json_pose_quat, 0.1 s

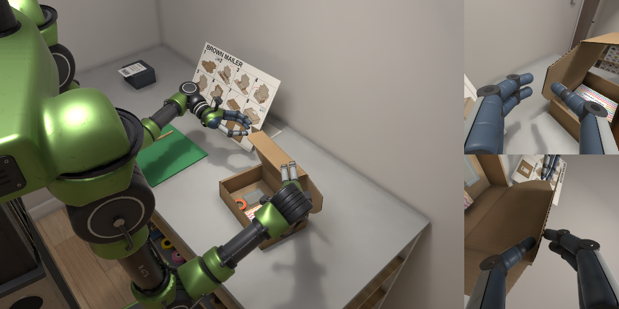R 583 -93 1056, 58 79 -19, -9 30 95, 14, tips 0 -17 145, 12 10 144, -12 18 147. L 632 204 994, 68 -69 -24, -72 -70 -2, 26, tips 0 22 146, 12 -21 147, -12 -21 147. Base. Camera 28 -652 1839, 40 62 -68, 84 -54 0
{"right": {"position": [0.583, -0.093, 1.056], "rotation": [0.272, 0.148, 0.758, 0.574], "gripper": 0.014, "thumb": [0.000, -0.017, 0.145], "index": [0.012, 0.010, 0.144], "middle": [-0.012, 0.018, 0.147]}, "left": {"position": [0.632, 0.204, 0.994], "rotation": [0.232, 0.722, -0.313, 0.572], "gripper": 0.026, "thumb": [0.000, 0.022, 0.146], "index": [0.012, -0.021, 0.147], "middle": [-0.012, -0.021, 0.147]}, "base": [0.000, 0.000, 0.000]}

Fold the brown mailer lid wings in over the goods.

{"right": {"position": [0.582, -0.116, 1.067], "rotation": [0.123, 0.328, 0.704, 0.617], "gripper": 0.016, "thumb": [0.000, -0.019, 0.146], "index": [0.012, 0.012, 0.144]}, "left": {"thumb": [0.000, 0.023, 0.146]}}
